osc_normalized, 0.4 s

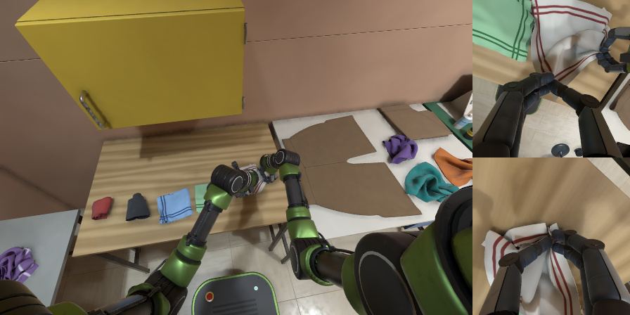R 568 -227 795, 0 0 -100, -80 -60 0, 0, tips 0 -6 142, 12 9 144, -12 7 144. L 458 -99 916, 17 -1 -99, 32 -95 6, 0, tips 0 3 143, 12 -4 144, -12 -7 146. Base. Head -9 54. Camera 105 -12 1654, 57 -9 -81, -15 -99 0

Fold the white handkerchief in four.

[-0.005, 0.006, 0.048, -0.002, -0.007, 0.000, 1.00, 0.000, 0.020, -0.002, 0.000, -0.016, -0.004, 0.000, -0.023, -0.005, 0.007, -0.006, -0.003, 0.000, 0.001, 0.007, 1.00, 0.000, 0.000, 0.000, 0.000, 0.000, 0.000, 0.000, 0.000, 0.000, 0.000, 0.000, 0.000, 0.000, 0.000]
